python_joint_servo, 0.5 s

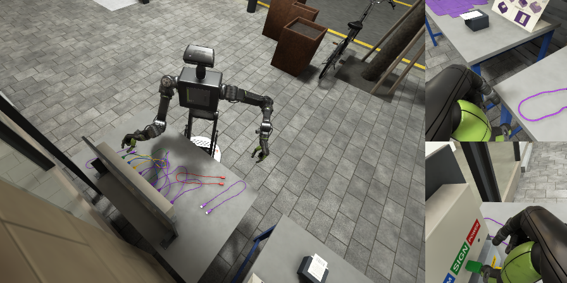R joints 39 7 -11 102 -51 -115 110, 539 -361 248, 66 -37 -65, -50 -87 -1, 19, tips 15 23 124, 15 71 125, 6 44 74, -10 40 66, -22 39 60. L joints -43 59 48 121 60 -53 64, 398 458 180, 40 -44 -81, -74 -67 0, 18, tips 15 -24 124, 15 -70 125, 7 -43 74, -10 -41 66, -21 -39 59. Torso joints 457. Base. Camera 1102 197 1310, -57 -3 -82, -17 98 8
right.servo_j([0.674, 0.115, -0.191, 1.781, -0.896, -2.006, 1.925])
right.gripper.move(0.019)
right.move_thumb(0.015, 0.023, 0.124)
right.move_index(0.015, 0.071, 0.125)
right.move_middle(0.006, 0.044, 0.074)
right.move_ring(-0.010, 0.040, 0.066)
right.move_little(-0.022, 0.039, 0.060)
left.servo_j([-0.754, 1.022, 0.839, 2.120, 1.053, -0.918, 1.120])
left.gripper.move(0.018)
left.move_thumb(0.015, -0.024, 0.124)
left.move_index(0.015, -0.070, 0.125)
left.move_middle(0.007, -0.043, 0.074)
left.move_ring(-0.010, -0.041, 0.066)
left.move_little(-0.021, -0.039, 0.059)
torso.move(0.457)
base.move(0.000, 0.000, 0.000)

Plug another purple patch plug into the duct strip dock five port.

right.servo_j([0.675, 0.113, -0.195, 1.780, -0.900, -2.007, 1.926])
right.move_index(0.015, 0.070, 0.125)
right.move_middle(0.006, 0.044, 0.075)
right.move_ring(-0.010, 0.040, 0.065)
left.servo_j([-0.754, 1.023, 0.839, 2.115, 1.057, -0.915, 1.114])
left.move_little(-0.022, -0.039, 0.059)
base.move(-0.006, -0.039, 0.000)
